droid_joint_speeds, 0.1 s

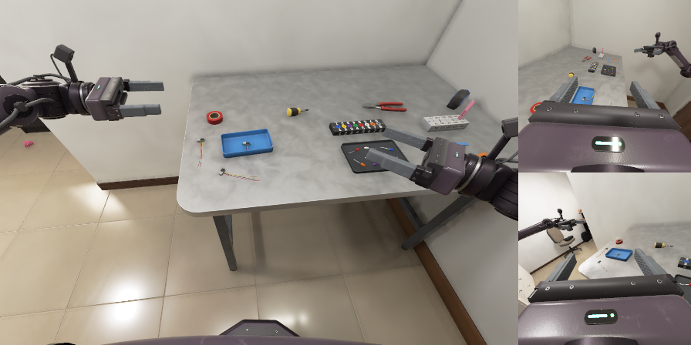R joints -20 45 38 129 -52 24 -107, 452 -228 1053, 60 80 -7, 77 -60 -21, 110. L joints 73 71 -72 85 -25 61 -109, 582 242 1066, 24 -97 -11, -97 -25 7, 99. Torso joints 642. Camera 131 2 1349, 64 1 -77, 2 -100 0

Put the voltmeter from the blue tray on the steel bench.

[0.00, 0.00, -0.01, 0.00, 0.00, 0.00, 0.00, 0.00, -0.08, 0.02, 0.07, 0.51, -0.03, -0.99, 0.43, 0.46, 0.000]
